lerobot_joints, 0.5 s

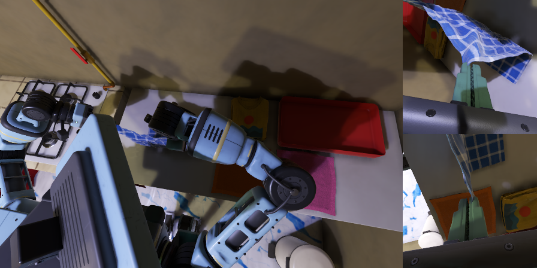R joints 144 42 -87 116 109 -98 -15, 431 -166 304, 12 0 -99, 99 0 12, 2. L joints 108 53 -54 118 110 -73 -106, 453 122 308, 10 -71 -69, -11 69 -72, 2. Torso joints 383. Base. Camera 242 -317 898, 33 16 -93, 16 -98 -11
{"right_j1.pos": 143.7, "right_j2.pos": 41.9, "right_j3.pos": -86.9, "right_j4.pos": 115.9, "right_j5.pos": 108.8, "right_j6.pos": -97.8, "right_j7.pos": -14.6, "right_grip.pos": 2, "left_j1.pos": 107.6, "left_j2.pos": 52.7, "left_j3.pos": -53.8, "left_j4.pos": 117.7, "left_j5.pos": 110.2, "left_j6.pos": -73.1, "left_j7.pos": -105.7, "left_grip.pos": 2, "t1.pos": 383.2, "forward.pos": 0.0, "left.pos": 0.0, "turn_left.pos": 0.0}

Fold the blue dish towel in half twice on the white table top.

{"right_j1.pos": 142.2, "right_j2.pos": 44.4, "right_j3.pos": -89.1, "right_j4.pos": 124.4, "right_j5.pos": 110.4, "right_j6.pos": -94.2, "right_j7.pos": -9.4, "right_grip.pos": 3, "left_j1.pos": 103.9, "left_j2.pos": 58.6, "left_j3.pos": -55.7, "left_j4.pos": 128.0, "left_j5.pos": 108.1, "left_j6.pos": -66.9, "left_j7.pos": -103.3, "left_grip.pos": 3, "t1.pos": 381.8, "forward.pos": -0.2, "left.pos": 0.0, "turn_left.pos": 0.0}
